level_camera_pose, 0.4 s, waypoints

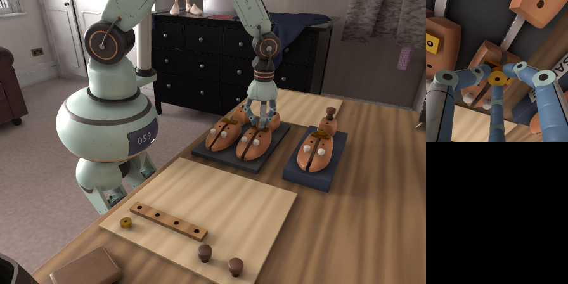R 153 449 915, 0 100 0, 86 0 -51, 20, tips 0 -18 145, 16 8 146, -16 9 146. Base. Camera 538, 0 49 87, 100 0 0
R538612479500600500586500449020t500500500i500500500m500500500 B500500500

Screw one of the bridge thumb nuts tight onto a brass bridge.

R538612479500600500561500421006t500512494i481492490m516489491
